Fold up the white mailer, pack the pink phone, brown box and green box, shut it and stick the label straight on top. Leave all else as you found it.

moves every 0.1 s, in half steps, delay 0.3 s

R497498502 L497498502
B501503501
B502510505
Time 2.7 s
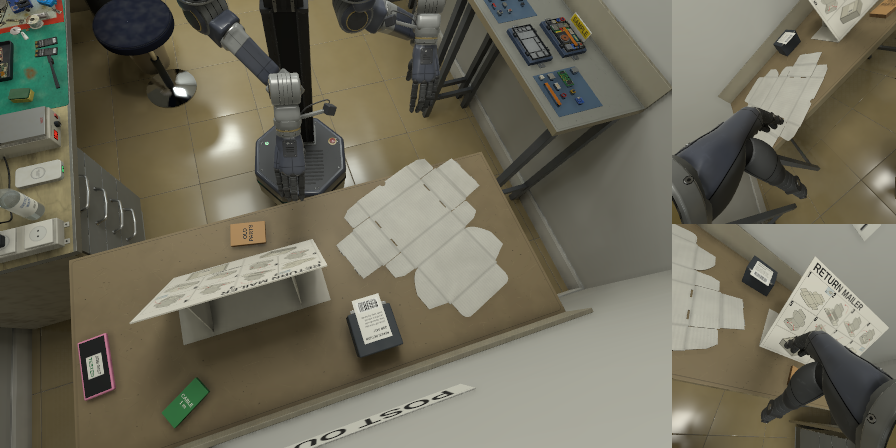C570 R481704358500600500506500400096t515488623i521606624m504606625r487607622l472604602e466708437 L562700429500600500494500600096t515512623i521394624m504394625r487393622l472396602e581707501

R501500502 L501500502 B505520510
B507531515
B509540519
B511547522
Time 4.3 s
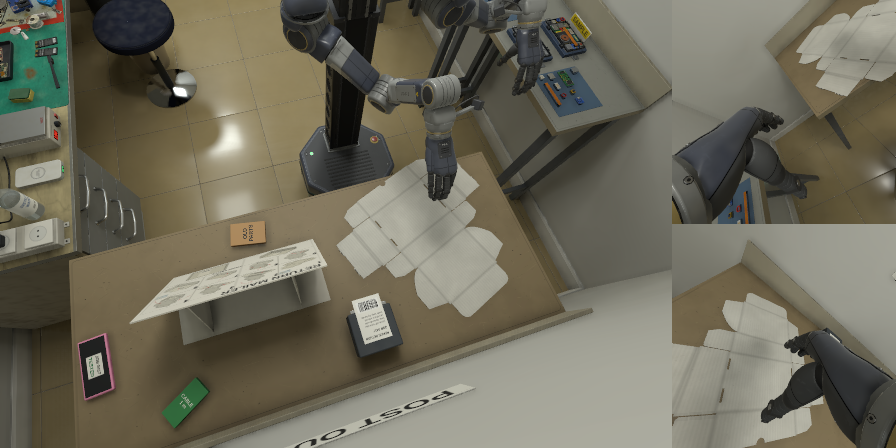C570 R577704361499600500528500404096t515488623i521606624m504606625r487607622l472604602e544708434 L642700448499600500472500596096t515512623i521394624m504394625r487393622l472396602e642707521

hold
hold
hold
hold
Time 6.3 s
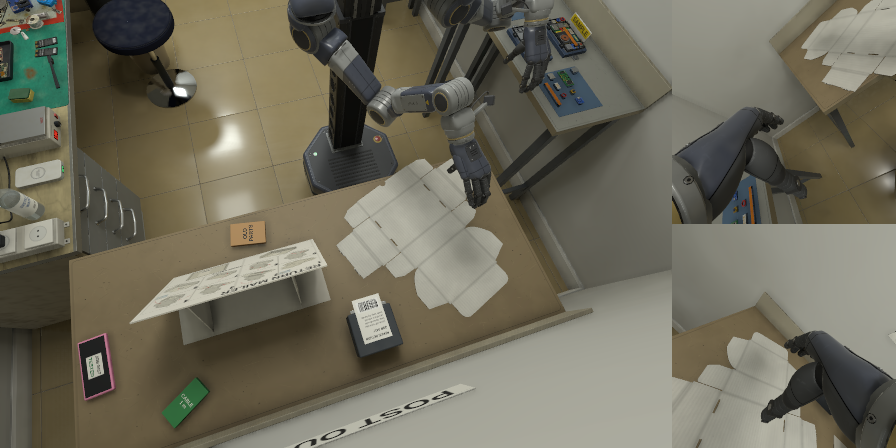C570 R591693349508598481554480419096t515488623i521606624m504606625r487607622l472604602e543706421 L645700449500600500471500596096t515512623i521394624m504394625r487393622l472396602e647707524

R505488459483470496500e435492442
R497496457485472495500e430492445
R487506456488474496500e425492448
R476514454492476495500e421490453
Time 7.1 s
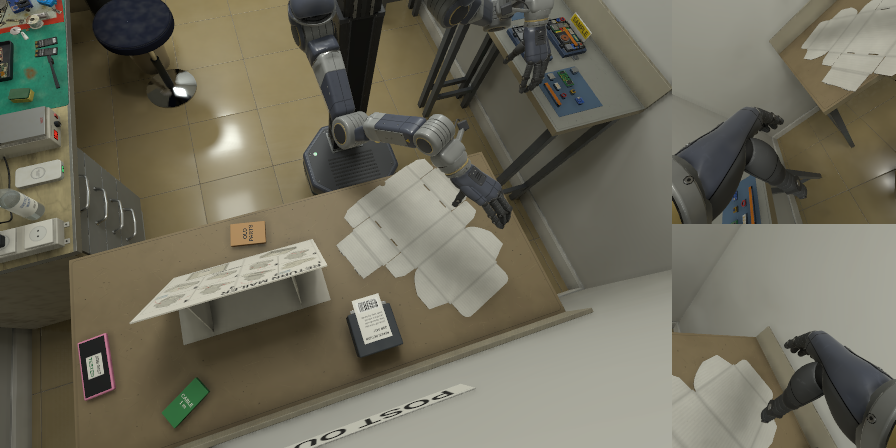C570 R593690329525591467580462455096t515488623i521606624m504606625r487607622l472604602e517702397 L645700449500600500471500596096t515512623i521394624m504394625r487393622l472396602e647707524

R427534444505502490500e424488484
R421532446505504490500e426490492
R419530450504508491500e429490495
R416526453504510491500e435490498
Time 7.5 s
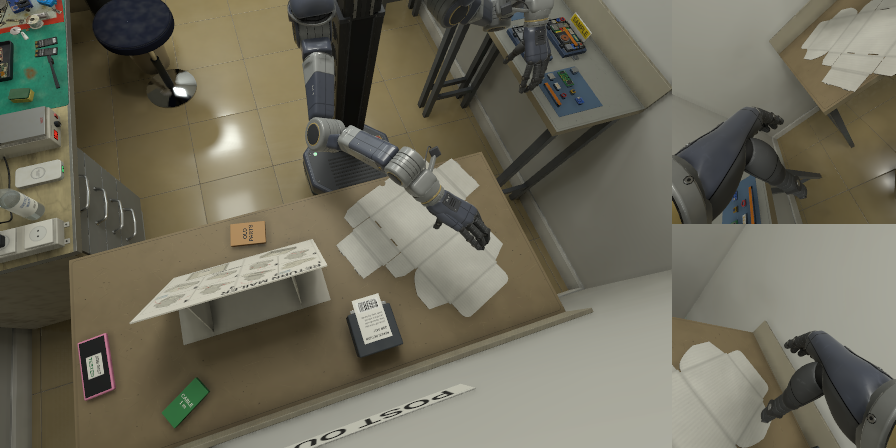C570 R581697316532590469580457458096t515488623i521606624m504606625r487607622l472604602e498700390 L645700449500600500471500596096t515512623i521394624m504394625r487393622l472396602e647707524

R418524457504510491500e444490502
R426522461504512491500e453492504
R435518468503512493500e463494505
R446514477501510494500e469494503
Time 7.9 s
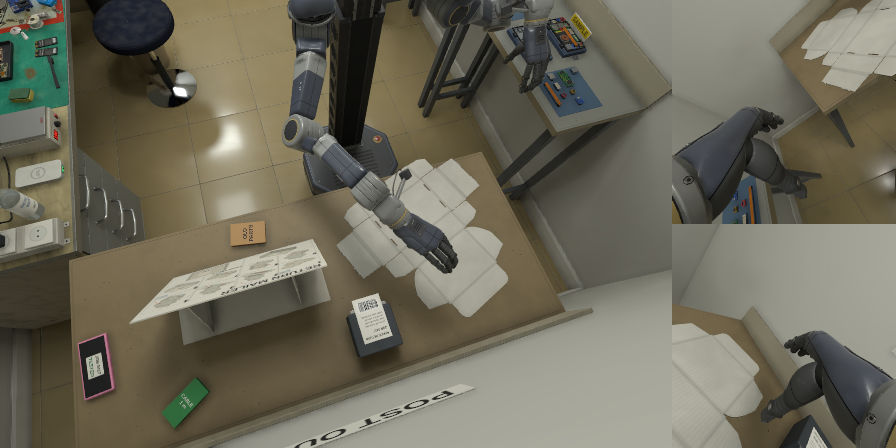C570 R562704304537588470573453451096t515488623i521606624m504606625r487607622l472604602e479697389 L645700449500600500471500596096t515512623i521394624m504394625r487393622l472396602e647707524

R460508485501506494500e478494502
R473504491501504497500
hold
R498500501
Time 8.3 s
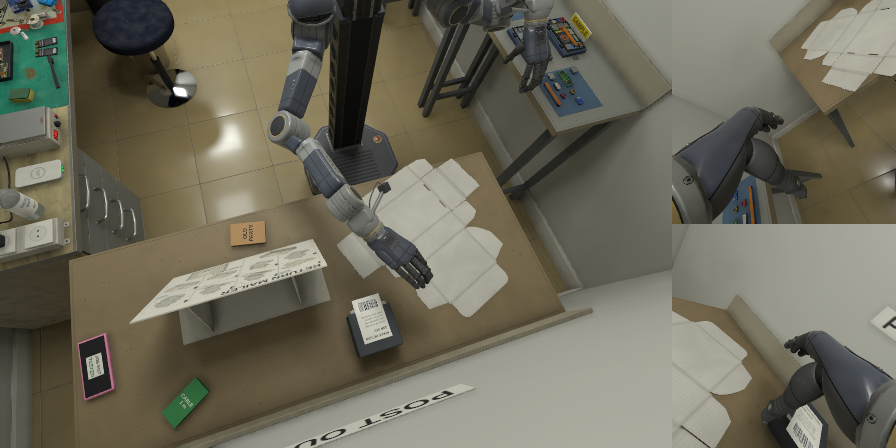C570 R551707298538587468568450446096t515488623i521606624m504606625r487607622l472604602e473696390 L645700449500600500471500596096t515512623i521394624m504394625r487393622l472396602e647707524

hold
hold
hold
hold
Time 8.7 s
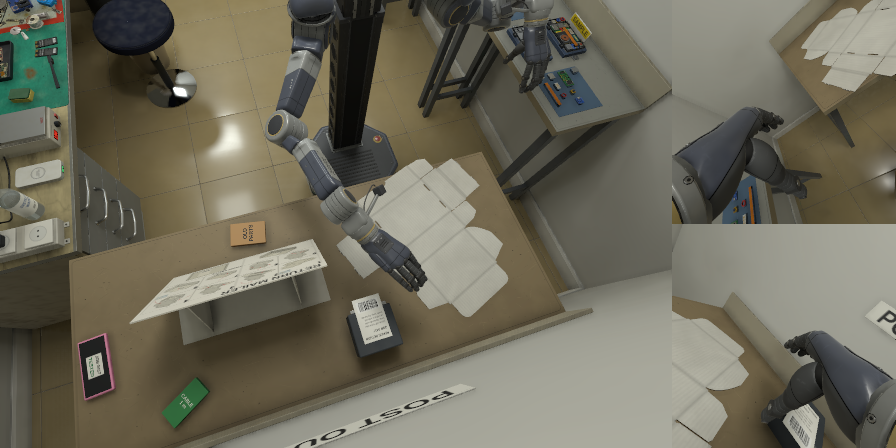C570 R548708297539587468567450445096t515488623i521606624m504606625r487607622l472604602e471696390 L645700449500600500471500596096t515512623i521394624m504394625r487393622l472396602e647707524

R498498504
R496496505
hold
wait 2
L499500503
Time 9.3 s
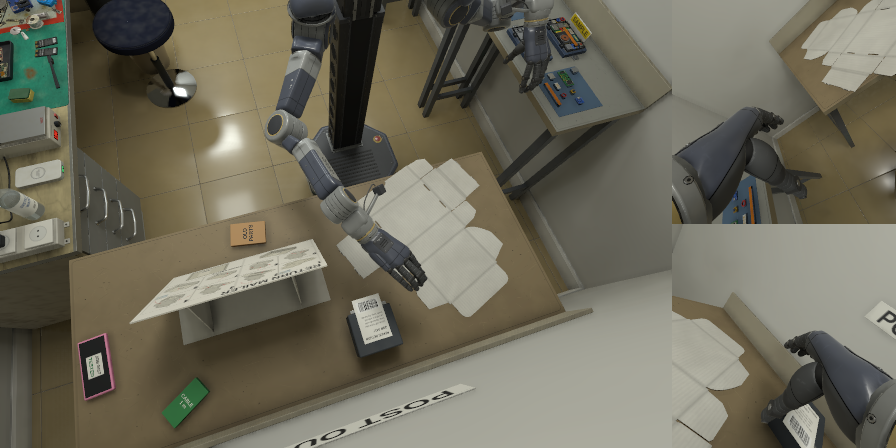C570 R548708297539587468567450445096t515488623i521606624m504606625r487607622l472604602e471696390 L645700449500600500471500596096t515512623i521394624m504394625r487393622l472396602e647707524

L499504503501500502500
R499498503 L499508506502498503500
L499514510503496505500
L499520513504496507500e486508516
L498526515505496508500e484508520
L496532519506494510500e480512520
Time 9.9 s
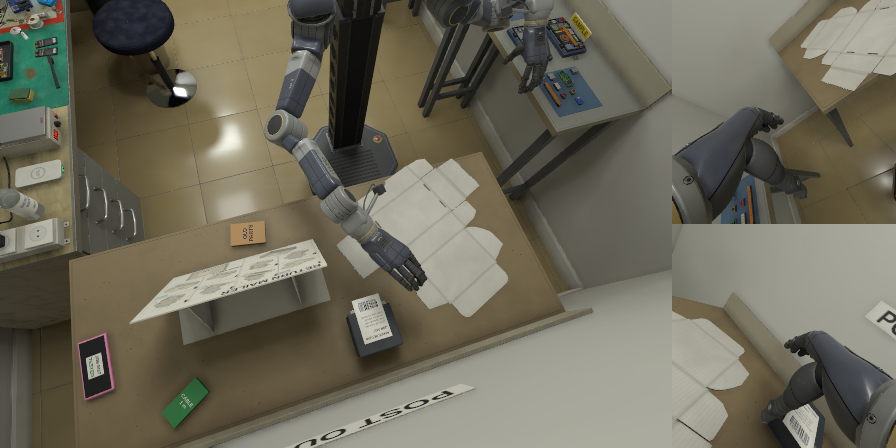C570 R548708297538587468567450445096t515488623i521606624m504606625r487607622l472604602e471696390 L645701450498600501471499596096t515512623i521394624m504394625r487393622l472396602e646708524

L495536522507492512500e475514520
L493540523509492514500e472516523
L490546525509492518500e467518523
L484550527508490521500e463520523
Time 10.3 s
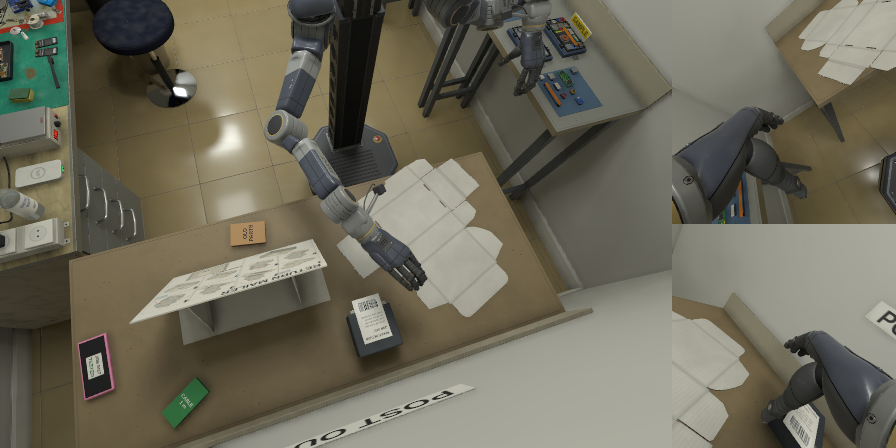C570 R548708297538587468567450445096t515488623i521606624m504606625r487607622l472604602e471696390 L645707453492600505467493594096t515512623i521394624m504394625r487393622l472396602e642710528

L480552529508490521500e458522524
L475554528508492521500e454522524
L469554526508492524500e450522522
L464556525507490526500e446526520
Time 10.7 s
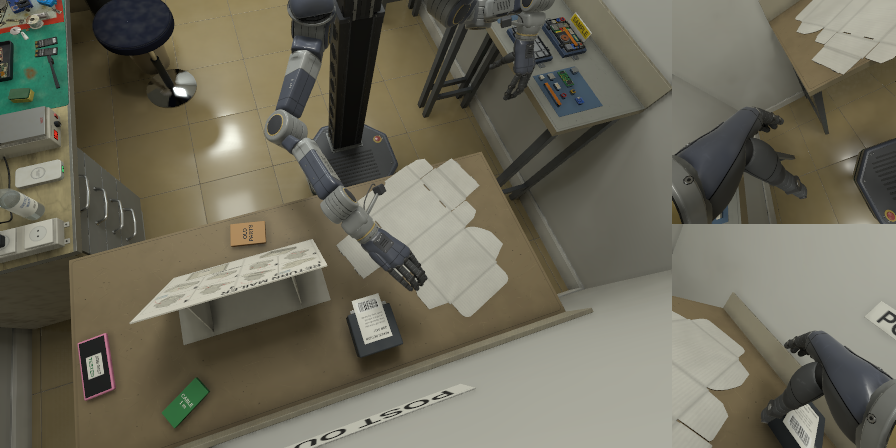C570 R548708297538587468567450445096t515488623i521606624m504606625r487607622l472604602e471696390 L642717458478597510463482591096t515512623i521394624m504394625r487393622l472396602e634714534

L457556522505490527500e441528516
L451552516504490528500e438528513
L445548511500492531500e436528507
L439546505498492530500e433528502
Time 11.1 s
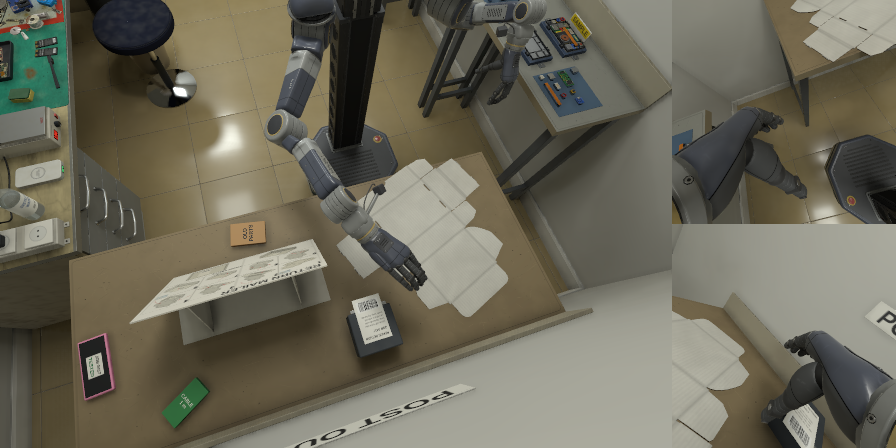C570 R548708297538587468567450445096t515488623i521606624m504606625r487607622l472604602e471696390 L635729464460590514461470587096t515512623i521394624m504394625r487393622l472396602e623720539

L437540497496494528500
L434534489495494529500
L432528479490494530500
L432518472488496529500e434530473
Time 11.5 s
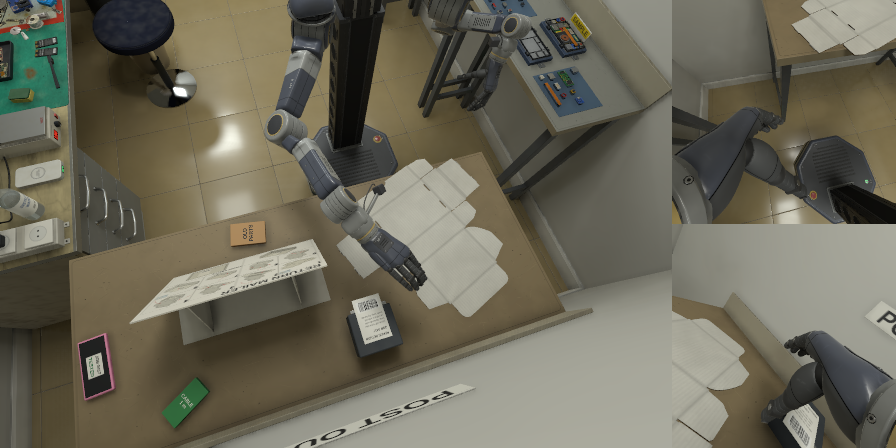C570 R548708297538587468567450445096t515488623i521606624m504606625r487607622l472604602e471696390 L622740466439579511463460584096t515512623i521394624m504394625r487393622l472396602e608726540

L434510463485498526500e438530466
L439502456483498522500e442530461
L442492449481498522500e448528455
L448484443478500518500e454528449
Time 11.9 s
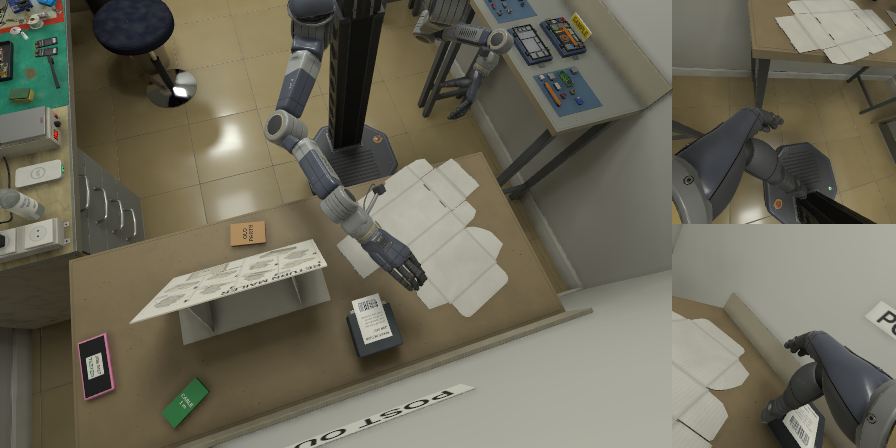C570 R548707297538587468567450445096t515488623i521606624m504606625r487607622l472604602e471696390 L607746461423563503469458586096t515512623i521394624m504394625r487393622l472396602e593733536

L457476440476500515500e461526442
L465470437475500513500e469526439
L471464438475502509500e478524436
L479458440474504504500e487522435
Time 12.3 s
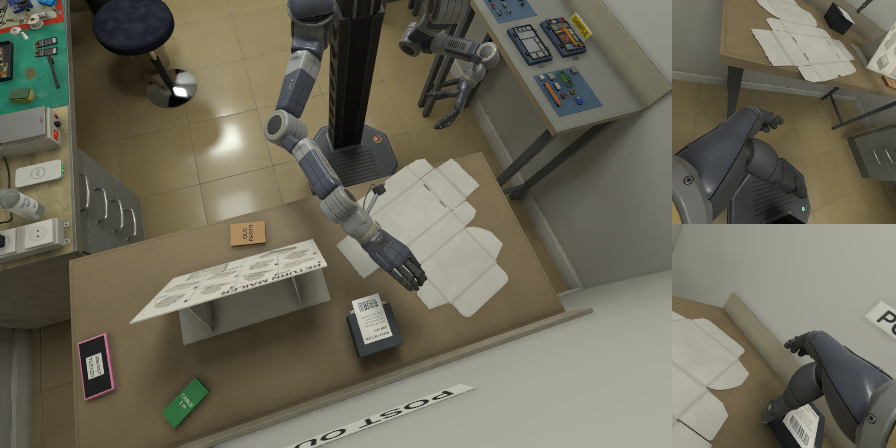C570 R548708297538587468567450445096t515488623i521606624m504606625r487607622l472604602e471696390 L594744449413550494475467591096t515512623i521394624m504394625r487393622l472396602e581739527

L487454442474504500500e497520436
L492454446475502497500e505516440
L497452450477502493500e513516442
L503454456479504489500e524512445
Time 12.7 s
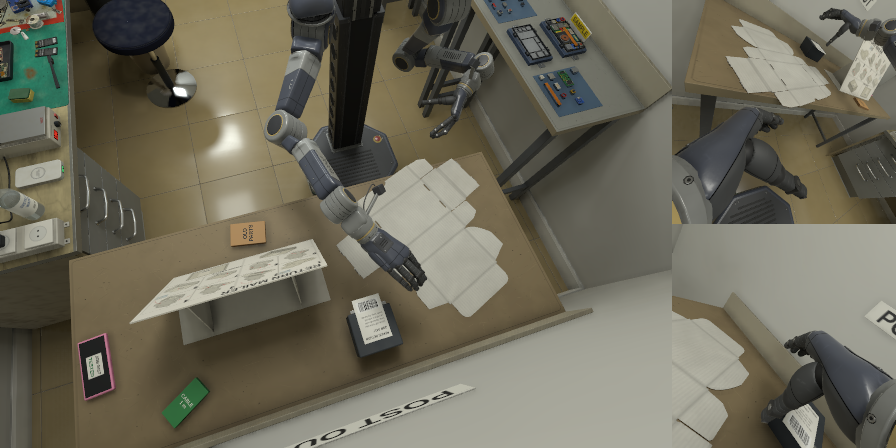C570 R548707297539587468567450445096t515488623i521606624m504606625r487607622l472604602e471696390 L587735433410542487479485597096t515512623i521394624m504394625r487393622l472396602e576745509

L506456461480504487500e532510449
L509460466483504485500
L512466474487504482500
L512472478488504481500e546502468
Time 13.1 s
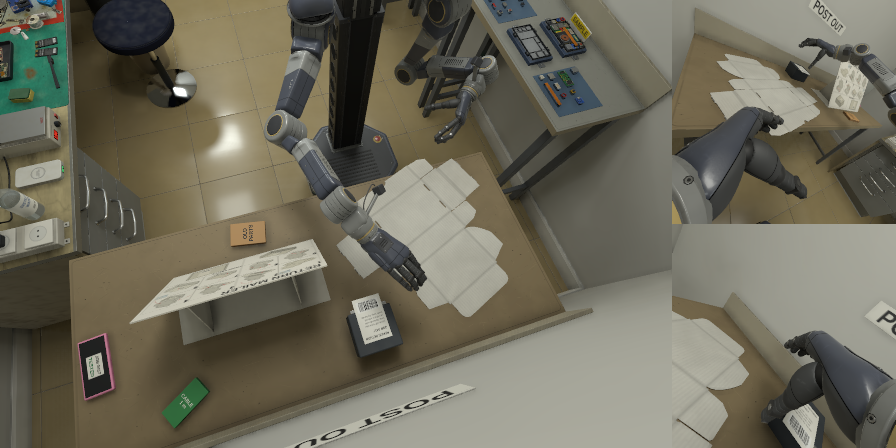C570 R548708297539587468567450445096t515488623i521606624m504606625r487607622l472604602e471696390 L587726423412544482481501598096t515512623i521394624m504394625r487393622l472396602e579748500

L514478482492504479500e551500480
L519484488493502478500e555496486
L516490492495504477500e554496492
L518498495500504477500e554494496
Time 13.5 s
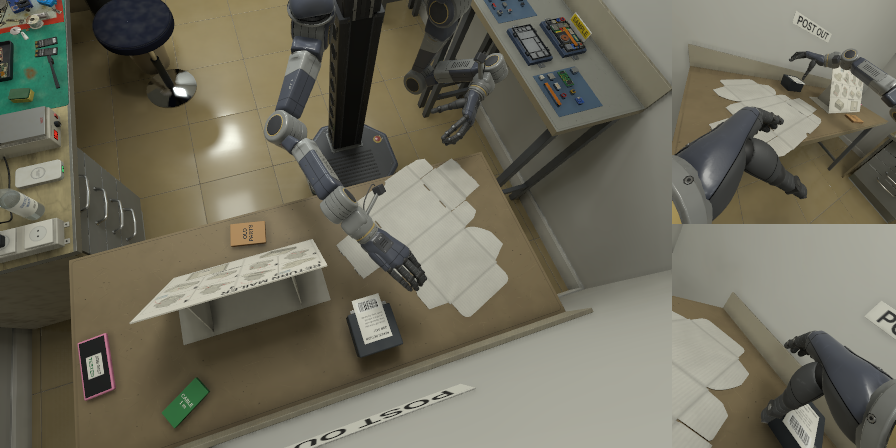C570 R548708297539587468567450445096t515488623i521606624m504606625r487607622l472604602e471696390 L589719416418553480486514598096t515512623i521394624m504394625r487393622l472396602e588749491

L519504500502502477500e554490504
L519510504505502478500e551490510
L519514507506502480500e550488516
L520518509509502480500e546486521
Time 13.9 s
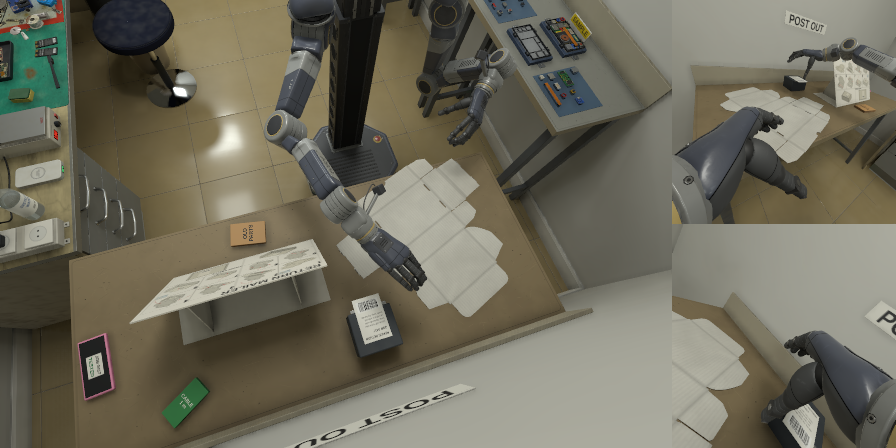C570 R548708297539587468567450445096t515488623i521606624m504606625r487607622l472604602e471696390 L594717414428566481491518598096t515512623i521394624m504394625r487393622l472396602e600748489

L522520512510500482500e543484523
L521522515511500484500e539486525
L518524517512500485500e536486527
L517526520513500487500e531484527
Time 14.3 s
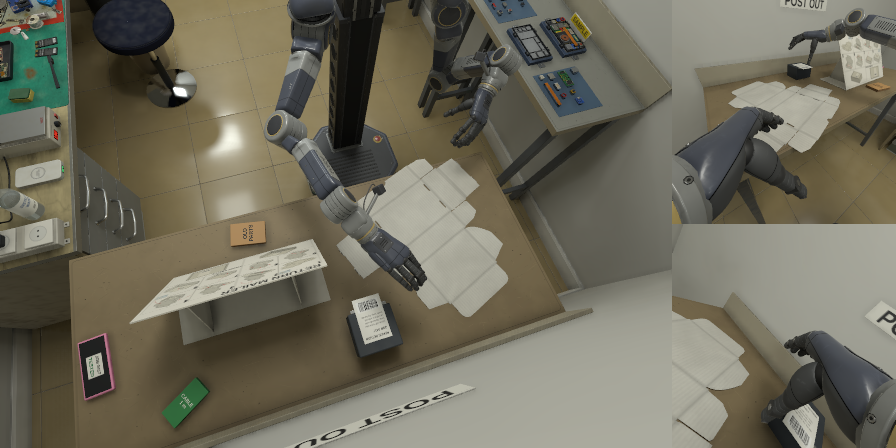C570 R548707297539587468567450445096t515488623i521606624m504606625r487607622l472604602e471696390 L599721415439578486495514599096t515512623i521394624m504394625r487393622l472396602e610745493

L517526520511500488500e527484528
L516524521511500488500e524486527
L513522520511500491500e522486524
L512522519510500494500e519488523
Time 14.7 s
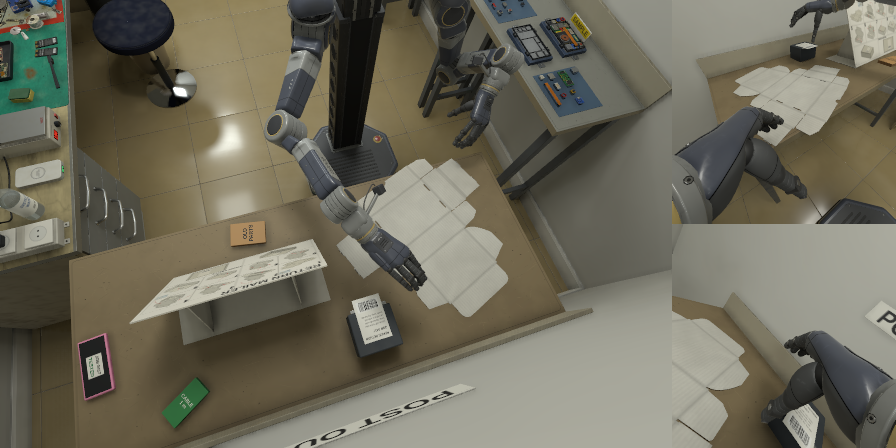C570 R548708297539587468567450445096t515488623i521606624m504606625r487607622l472604602e471696390 L603727418448585493496506600096t515512623i521394624m504394625r487393622l472396602e618742499

L512520519510500494500e516488521
L509516518508500495500e513488518
L507514515507500496500e510490515
L505510511505500497500e507492512
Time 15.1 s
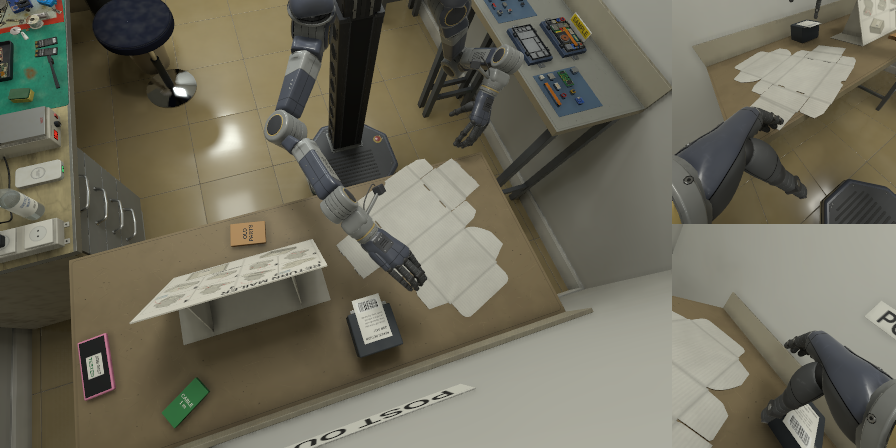C570 R548708297539587468567450445096t515488623i521606624m504606625r487607622l472604602e471696390 L607733423454589500496498600096t515512623i521394624m504394625r487393622l472396602e622739505

L504506510503500498500e507494507
L502504506
hold
hold
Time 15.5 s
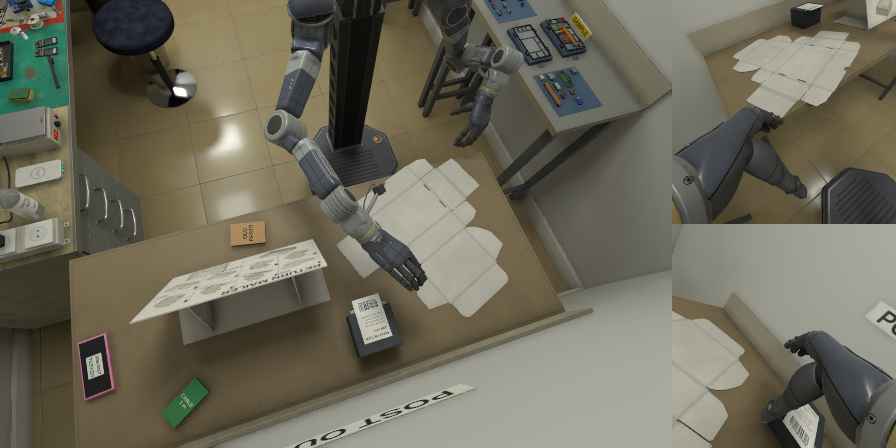C570 R548707297539587468567450445096t515488623i521606624m504606625r487607622l472604602e471696390 L609736426457590506496492600096t515512623i521394624m504394625r487393622l472396602e624737509

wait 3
L498498504
hold
hold
R499548503t500501501i500499501m500498500r500498500l500499501 L512496462495480484500t500499500i500501500m500502500r500502500l500501501
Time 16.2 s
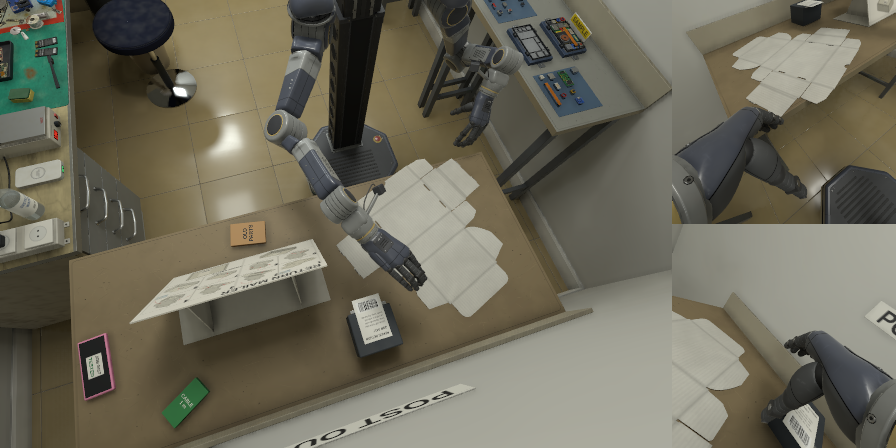C570 R548708297538587468567450445096t515488623i521606624m504606625r487607622l472604602e471696390 L609737426457590506496491600096t515512623i521394624m504394625r487393622l472396602e624737509

R499594503t500510501i500490501m500490500r500490500l500493504 L522492422489462471500t500490501i500510501m500510500r500510500l500507504
R500610500t500512501i500487501m500488500r500488500l500492504e513550518 L524488407484456467500t500488501i500513501m500512500r500512500l500508504
R500592500t500514501i500487500m500488500r500488500l501492504 L526488406483454468500t500486501i500513501m500512500r500512500l501508504
R498554504t500512500i500489500m500488500r500488500l501492503 L526488406483454468500t500488500i500511500m500512500r500512500l501508503
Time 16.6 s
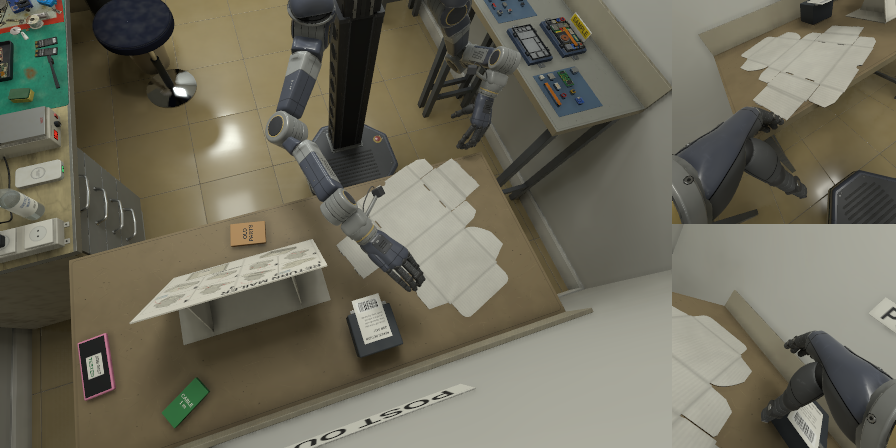C570 R548715298538587468567450445096t515489623i521604625m504605625r488605622l472603603e471698391 L611736421464593500486494599096t515511623i521396625m504395625r488395622l472397603e625737508

Rt500505500i500498500m500499500r500494500l500493503 L524488407483454466500t500495500i500502500m500501500r500506500e529482411
Rt501518499i500491500m500495500r500495500l500493502 L523488405483454466500t501482500i500508500m500504500r500505500l500507502e525476401
Rt500503500i500498500m500499500 L524490402481454467500t500497500i500501500m500501500r500503500e514474394
Rt501516499i500490500m500493500l500498500 L524490402481454467500t500485498i500509499m500507499e499472390
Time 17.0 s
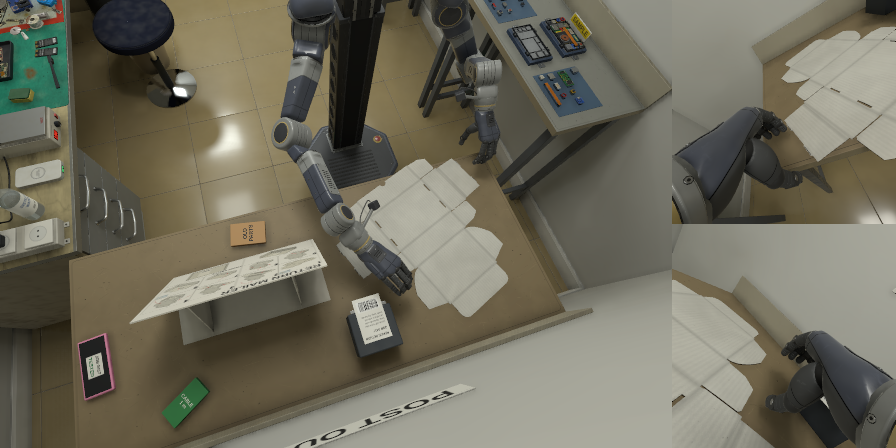C570 R548731297539587468567450445066t515507624i521587625m504589625r488588622l473591609e474707394 L619734397494598480451515586066t515493624i521413626m504411625r488412622l473409608e633734489

Rt499494500i500501500m500497500 L524490402483454466500t499506500i500499500m500503500e490466386
L524490402483454466500m500502500e479460383
L522490408483456468500i500497500e470458392
Ri500502500 L511492443488474481500
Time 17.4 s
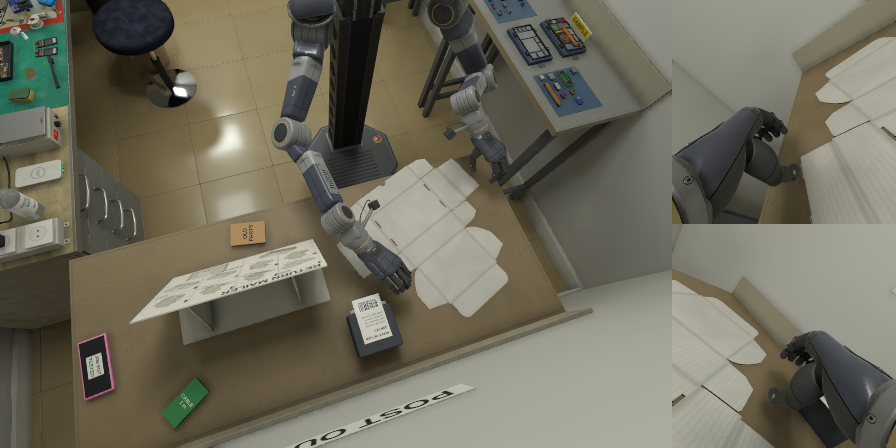C570 R548731297538587468567450445049t516519624i521580626m504585625r488585622l472587609e474707394 L624732378522594472434535566050t515482624i521419625m504415625r488415622l472413609e635730472

L503494482496490493500
hold
L502496503499500498500
hold
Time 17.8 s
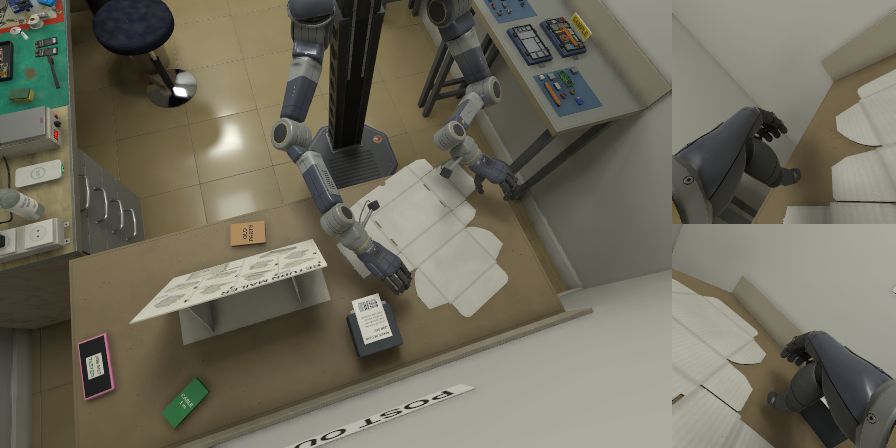C570 R548731297539587468567450445060t515510624i521584625m504584625r488585622l472587609e474707394 L629731362545585473427552545060t515491625i521416625m504416625r488415622l472413610e630722451

L501500502
R501498502
R501498502
R501498502
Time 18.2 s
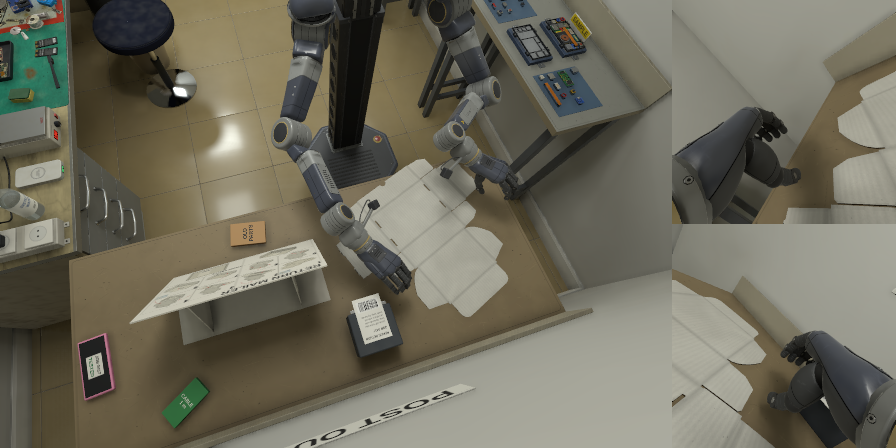C570 R548731297538587468567450445060t515509624i521584626m504584625r488585622l472587609e473707394 L629730362546585473428553544060t515491625i521416625m504416625r488415622l472413610e630722450

hold
hold
hold
R500516504 L499516503
R502532503 L499532503
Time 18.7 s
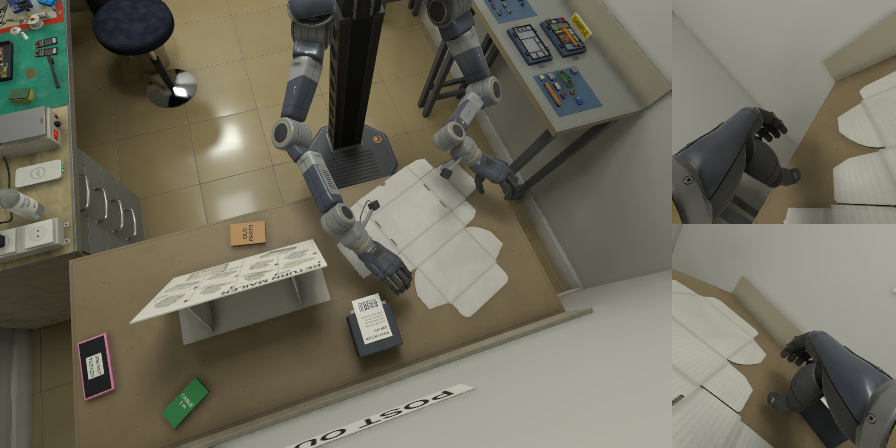C570 R548731297539587468567450445060t515509624i521584626m504584625r488585622l472587609e474707394 L629730362546585473428553544060t515491625i521416625m504416625r488415622l472413610e630722450

R501536502 L501536502
R499532503 L502532503
R498526504 L499526506
R499520506 L496520505
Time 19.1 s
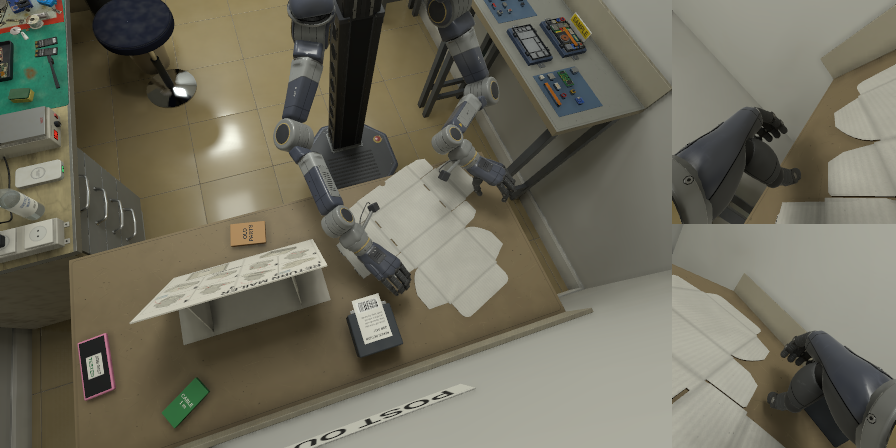C570 R549735297539587468567450445060t515509624i521584626m504584625r488585622l472587609e475709395 L629735362545585473428553544060t515491625i521416625m504416625r488415622l472413610e629723452

L498510504
R500506504
Rt501498500 L502506499
Rt501497500
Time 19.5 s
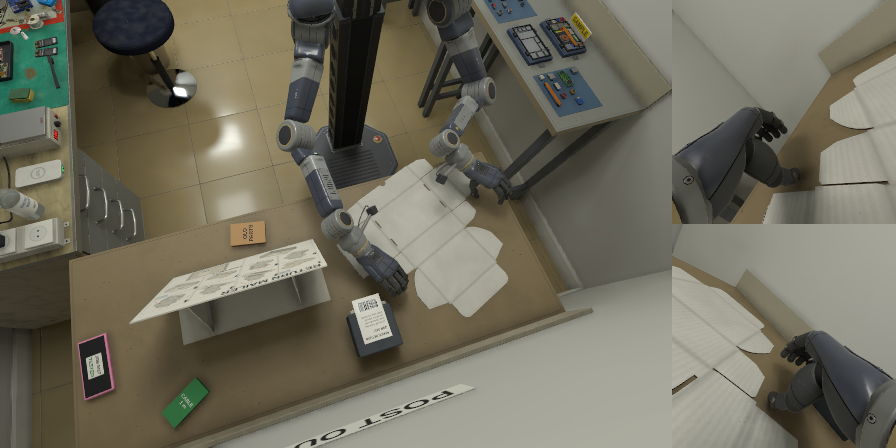C570 R548740297539586468567450445058t514511624i521584626m504584625r488585622l472587609e477711396 L629740363546585473428553544058t515489625i521416625m504416625r488415622l473413610e628726454

R499506506 L501506502t501504499
R488504522500502500500t502496501 L493506511500502500500
R474504542500506500500t502495501 L487504520500506500500
R464502558500512500500t502493501e430530542 L484502520500512500500t500507500
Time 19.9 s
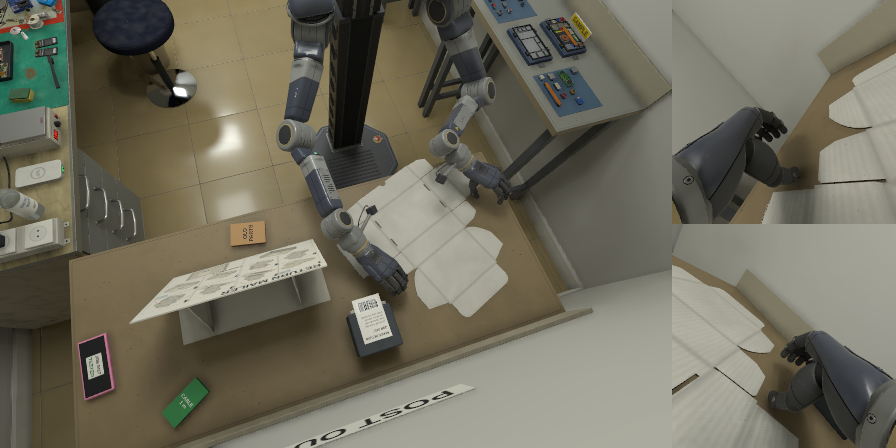C570 R548740297538587468567450445058t514512624i521584626m504584625r488585622l472587609e477711396 L629740363545585473428553544058t514488625i521416625m504416625r488415622l472413610e628726454

R458502569500516500500t502490500 L486500516500516500500t499509500
R458504572502518499500t501490500 L487500513500518500500t499509501e516504525
R460506572502518499500t501490500 L488502510502520499500t499509501
R462506571503518501500t501490499 L489504509502520499500
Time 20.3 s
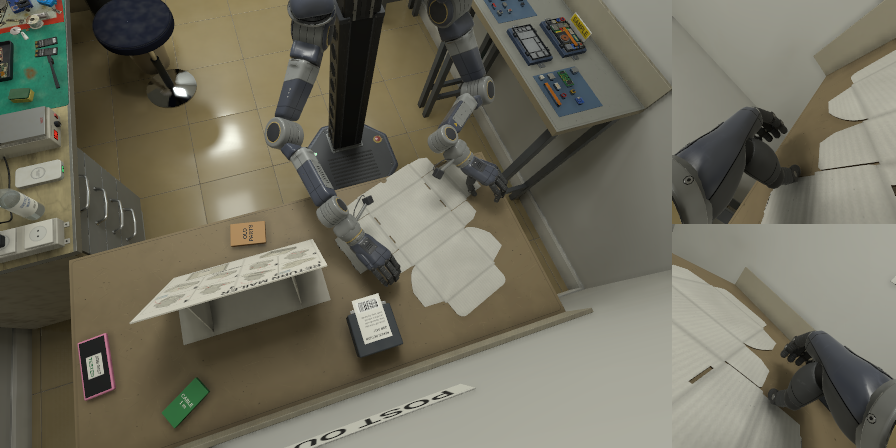C570 R542740306536586465563450441056t515514625i521584626m504584625r488585622l472587609e467716402 L626740365543585470430553549056t516487624i521416625m504416625r488415622l473413610e629728457

R461506569503518501500t501489499 L489504509500520500500t498509500
R459506571503518501500t501489499 L488504510500518500500t498510499
R459506571501518502500t500489500 L488504510501518502500t498511499
R458506569500518500500 L488504510501520502500t498512499
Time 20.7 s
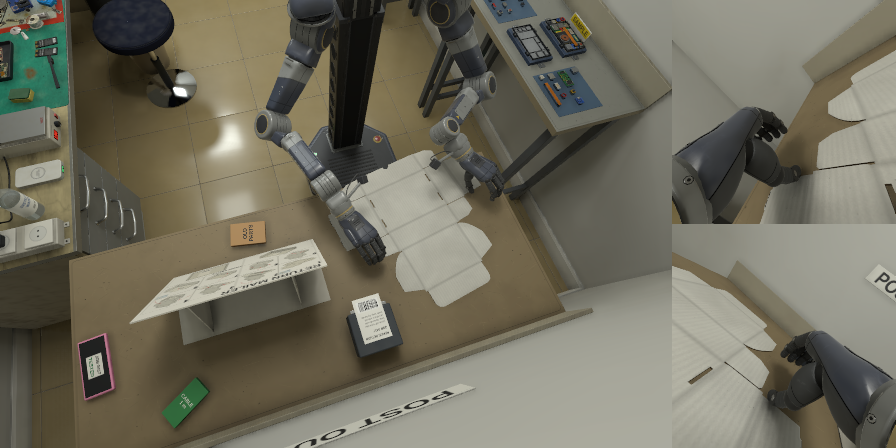C570 R533740320531586461554450433057t516512624i521584626m504584625r488585622l472587609e456725416 L624740367539585464438553558056t516487625i521416625m504416625r488415622l472413610e632729463

R461506562500518500500t499489500 L489504509502518499500
R475506539503512501500t498489499 L493504507502512499500t498511500
R491506515t498488499 Lt498511500
Rt498488499 Lt498511500
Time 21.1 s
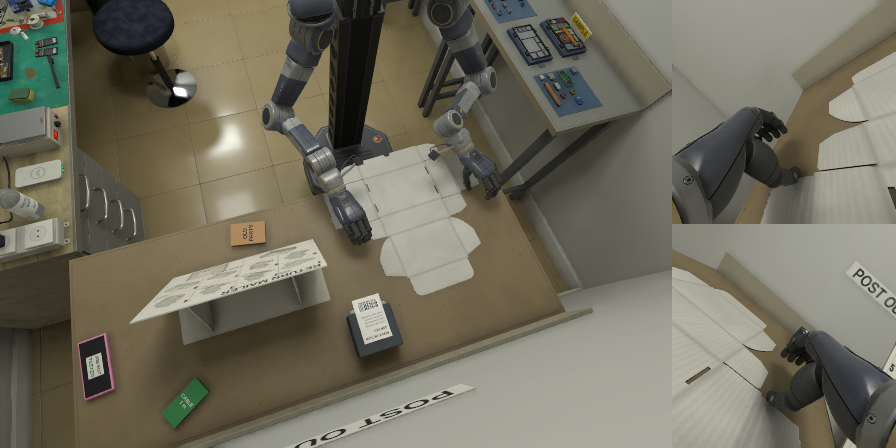C570 R523740336525586456543449425058t517511625i521584626m504584625r488585622l472587609e459740438 L621740368533585458447553566058t515489624i521416625m504416625r488415622l472413610e634730471

Rt497488499 Lt498511499
R498498501 L498500501
R501462497e482482471 L498462497500500500500t498512499e511482479
R500428493e475468449 L500428493e519468462
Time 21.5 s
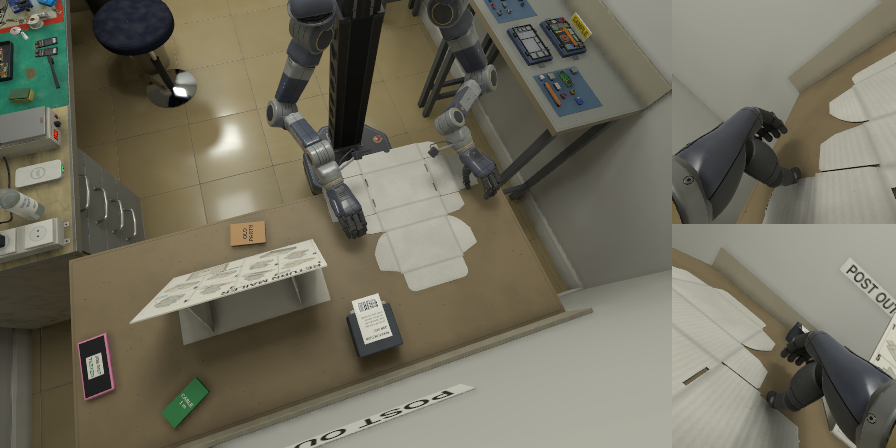C570 R522740338524586456542450424059t517510624i521584626m504584625r488585622l472587609e460741440 L621740369532585458449553568059t515490625i521416625m504416625r488415622l472413610e635730472

R500440496t500503501e483476461 L501440494t501497500
Rt501509501 Lt501491501
R501496502t501509501 L499496503
Lt501495500
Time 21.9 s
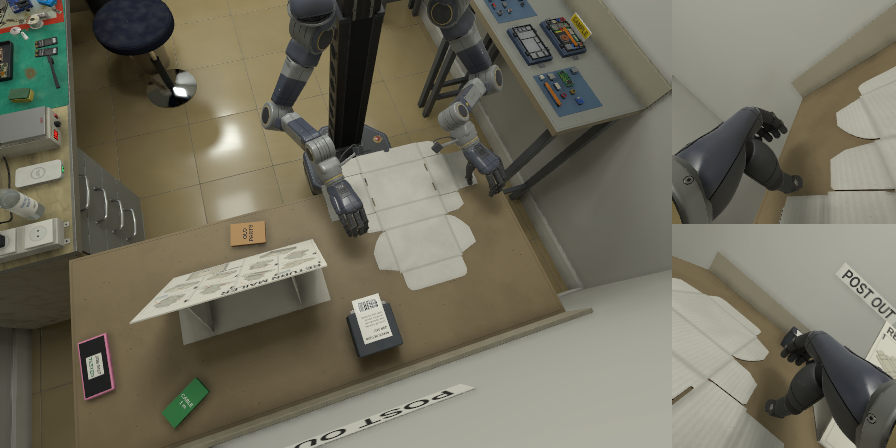C570 R522731337524587457542450424070t514499623i521584626m504584625r488585622l472587609e457737434 L621730367532585458449553568070t513501624i521416625m504416625r488415622l473413610e637726467

hold
hold
B496500500
B483501501
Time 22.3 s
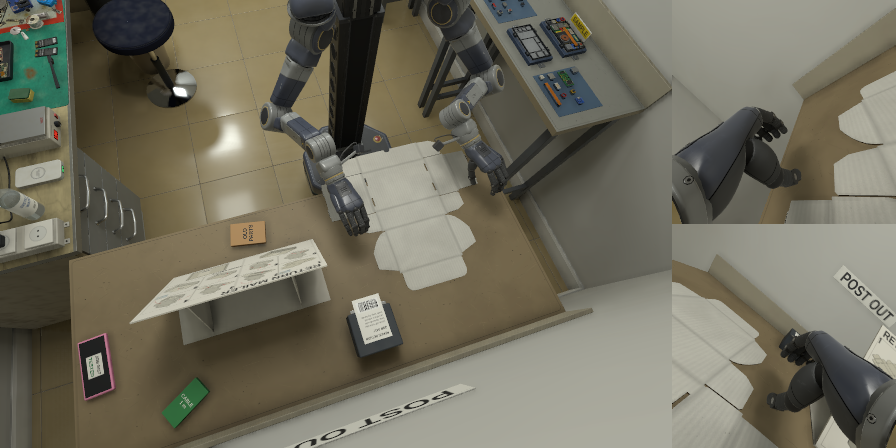C570 R523729337524587457542450424061t515508625i521584626m504584625r488585622l472587609e456736432 L621729367532585458449553568060t515491624i521416625m504416625r488415622l472413610e637725466

B468502501
B457502501
B456502501
B464502501
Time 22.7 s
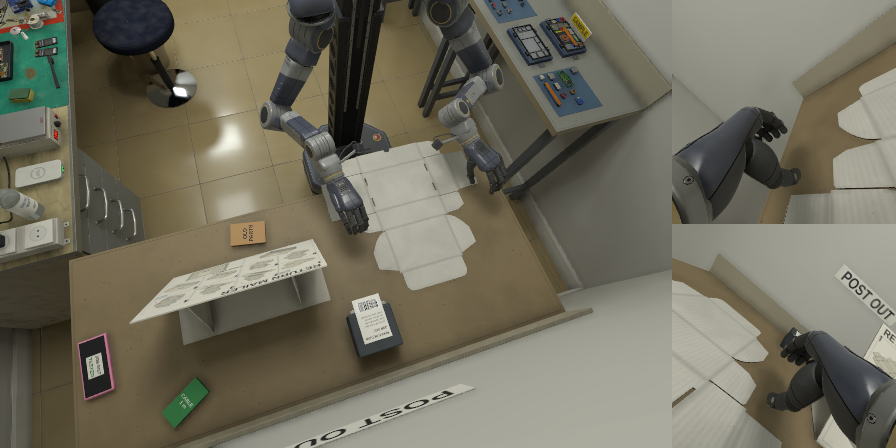C570 R522731340524587457542451424061t515509625i521584626m504584625r488585622l472587609e456736435 L620730370532585459449552568060t515491624i521416625m504416625r488415622l473413610e637725469

B479501500
hold
hold
hold
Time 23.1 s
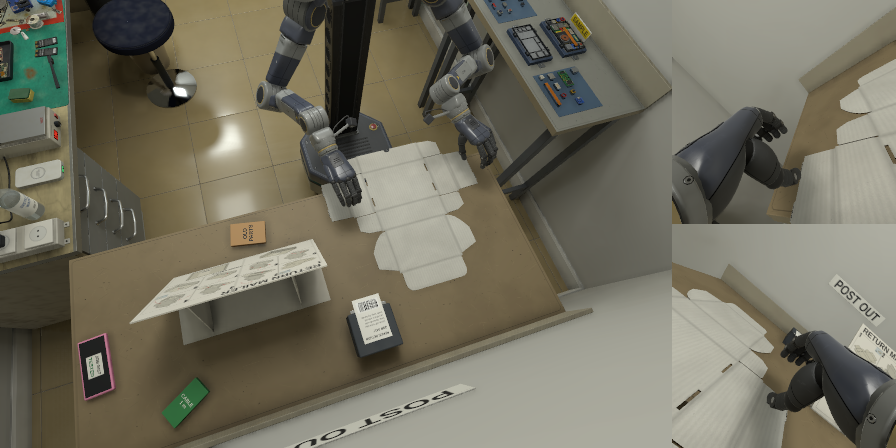C570 R517728359525586456542450425061t515509625i521584626m504584625r488585622l472587609e452736452 L616728391533584457449554567060t515491624i521416625m504416625r488415622l472413610e632725487

hold
hold
hold
hold
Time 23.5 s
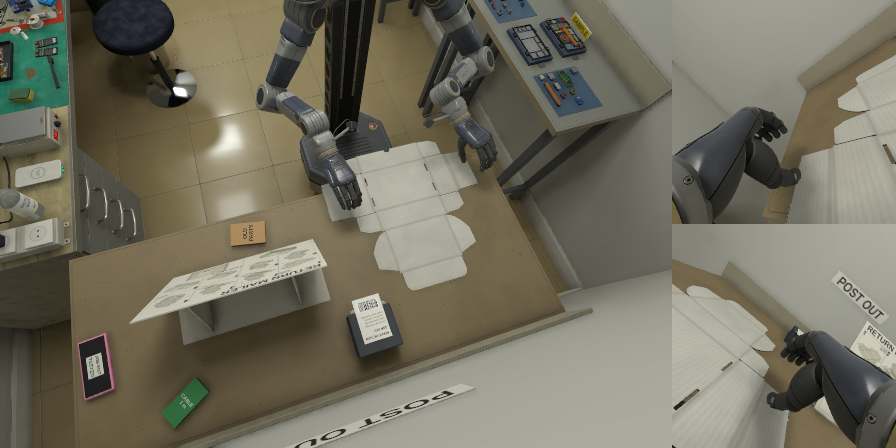C570 R518730357524587457542451424061t515509625i521584626m504584625r488585622l472587609e451736453 L616730388532585459449553568060t515491624i521416625m504416625r488415622l473413610e632725488

hold
hold
hold
R530500465522500501500 L458496527495512496500t500495500i500505500m500508500r500508500l500507500
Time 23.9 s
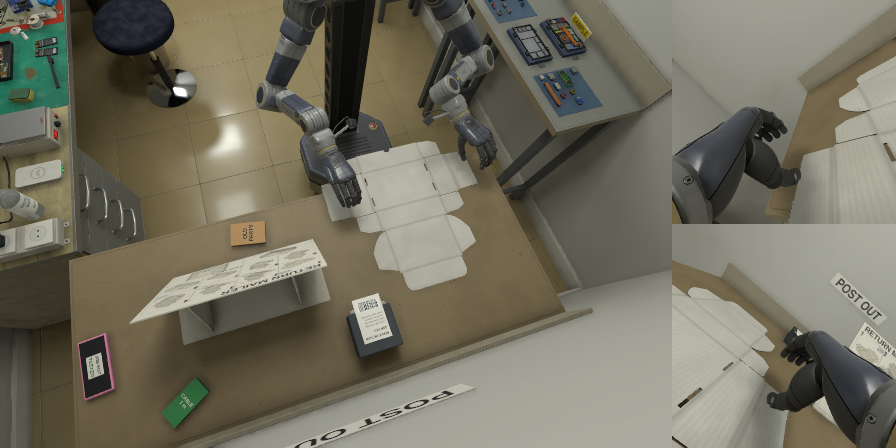C570 R518730358524587457542450424061t515509625i521584626m504584625r488585622l472587609e451736453 L616729389532585458449553568060t515491624i521416625m504416625r488415622l473413610e632725488

R559502425542502499500 L417496548490524492500m500510500r500510500l500510500
R572500412548504501500 L404502551488526489500t500495500i500505500m500505500r500505500l500504499e490520532
R569504414547504499500 L408506549489526490500t500496500i500505500m500503500r500503500l500503499e494514528
R560504427539502499500 L420506546490522492500t500496500i500505500m500502500e495512522
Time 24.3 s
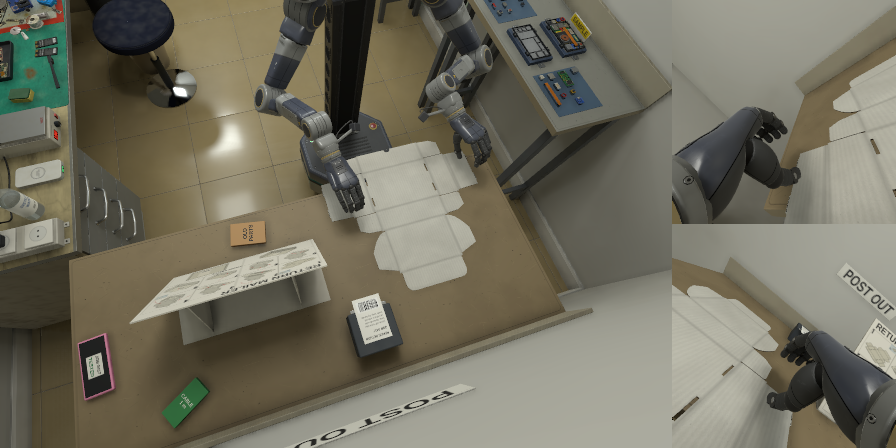C570 R522730353524591467542459419061t515509625i521584626m504584625r488585622l472587609e451733447 L610729393531583454454556569054t515488624i521419625m504420625r488420622l473418610e631726490

R549504443532502499500 L435506539491518494500t500496500e497508514
R542504450528502499500 L443504533494516494500t500495500i500503500m500502500
R540508451526502500500 L440504533494518494500t500498500i500501500m499500500
R535528459523502500500 L424506541490522492500t500493499i500504499m500502499
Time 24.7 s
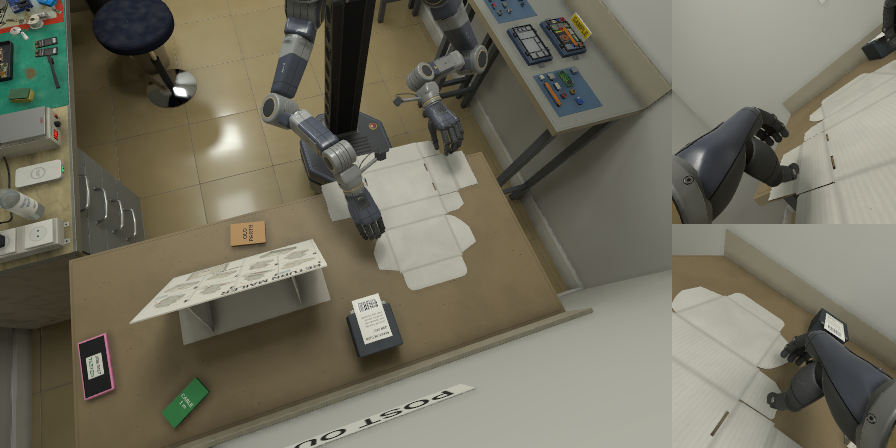C570 R536732336523597498541488409061t515509625i521584626m504584625r488585622l472587609e463712420 L591730402528577442471564571043t515483624i521425625m504425625r488424622l473423609e629730496

R526546470517502501500 L407510551489526490500t500501500i500499500m500499500
R512546485509502499500 L399518554486528490500e497498481
R502534496 L408534549483526487500
R497522502 L438570529474518485500
